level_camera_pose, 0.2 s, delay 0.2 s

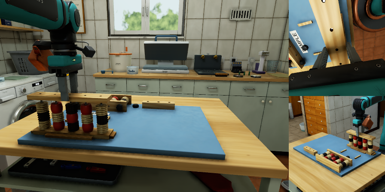R -232 147 550, 0 100 0, -12 0 -99, 48. Camera 1180, 0 26 96, 100 0 0
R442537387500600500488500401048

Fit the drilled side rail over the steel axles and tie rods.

R442540387500600500488500401038
